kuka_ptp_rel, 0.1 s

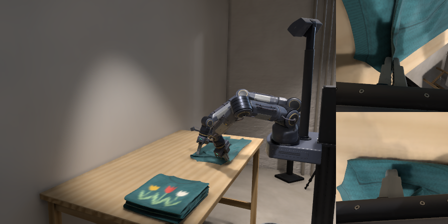R joints -17 85 17 52 -47 43 42, 613 123 20, 22 18 -96, 16 -98 -14, 0. L joints 53 61 42 104 -38 48 -9, 386 198 36, -18 -56 -81, -25 -77 59, 3. Torso joints 585. Base. Camera -111 1884 604, 47 -87 -16, -88 -48 0

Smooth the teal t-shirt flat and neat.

R: PTP_REL {A1 0.06, A2 0.21, A3 0.10, A4 -0.50, A5 0.09, A6 0.22, A7 -0.34}
L: PTP_REL {A1 0.11, A2 -0.09, A3 -0.01, A4 0.16, A5 0.00, A6 -0.06, A7 -0.04}
L: GRIP(0.0)
